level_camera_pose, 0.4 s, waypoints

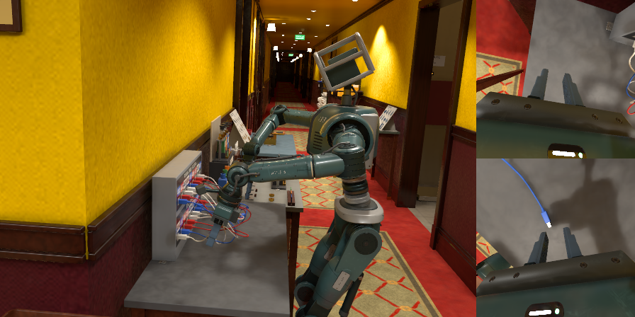R 44 558 1894, -13 97 -23, -86 0 50, 30. L -57 486 1195, -34 94 3, 9 0 100, 29. Base. Camera 645, 1 20 98, 100 -4 0
R511639723487597477414500550030 L486621549466594503509500600029 B500500500

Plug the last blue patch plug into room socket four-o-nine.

R509633736477596483440500580030 L489619573464592511530500595033
